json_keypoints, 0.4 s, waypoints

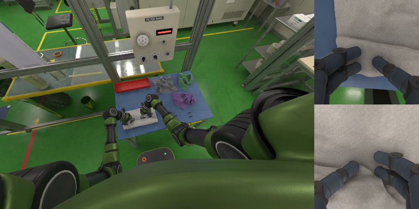R 461 -9 823, -10 0 -99, 31 -95 -3, 19, tips 0 -19 145, 12 18 146, -12 17 146. L 433 150 857, 0 1 -100, 0 -100 -1, 14, tips 0 16 145, 12 -16 147, -12 -14 146. Base. Camera 95 -15 1734, 45 -11 -88, -23 -97 0
{"right": {"points": [473.4, -8.6, 942.3, 455.0, 9.9, 823.5, 467.1, -27.5, 822.3], "thumb": [0.0, -18.8, 145.5], "index": [11.5, 18.0, 146.2], "middle": [-11.5, 17.3, 146.1]}, "left": {"points": [432.2, 149.0, 977.2, 432.6, 132.9, 857.0, 432.7, 166.7, 857.3], "thumb": [0.0, 16.1, 145.1], "index": [11.5, -15.7, 147.1], "middle": [-11.5, -13.9, 146.0]}, "base": [0.0, 0.0, 0.000]}

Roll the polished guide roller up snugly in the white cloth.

{"right": {"points": [473.4, -6.6, 972.4, 461.7, 4.9, 852.9, 466.8, -17.8, 852.5], "thumb": [0.0, -15.8, 145.9], "index": [11.5, 15.3, 146.9], "middle": [-11.5, 14.6, 146.8]}, "left": {"points": [431.9, 149.1, 975.7, 432.4, 132.4, 855.6, 432.5, 167.2, 855.8], "thumb": [0.0, 16.0, 145.5], "index": [11.5, -15.4, 147.0], "middle": [-11.5, -16.9, 148.0]}}
